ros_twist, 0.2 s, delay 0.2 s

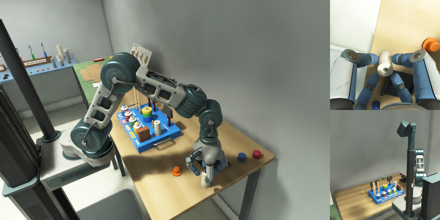R 459 -386 78, -1 1 -100, 49 87 0, 44, tips 0 -32 157, 31 0 157, 0 31 158, -32 0 157. Base. Camera 132 -776 676, 35 77 -53, 88 -46 -8

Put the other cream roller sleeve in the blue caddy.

twist: {linear: {x: 0.000, y: 0.002, z: -0.003}, angular: {x: 0.00, y: 0.00, z: 0.00}}
gripper: {position: 0.045}
thumb: {thumb_x: 0.000, thumb_y: 0.000, thumb_z: 0.000}
index: {index_x: 0.000, index_y: 0.000, index_z: 0.000}
middle: {middle_x: 0.000, middle_y: 0.000, middle_z: 0.000}
ring: {ring_x: 0.000, ring_y: 0.000, ring_z: 0.000}
cmd_vel: {linear: {x: 0.000, y: 0.000}, angular: {z: 0.00}}
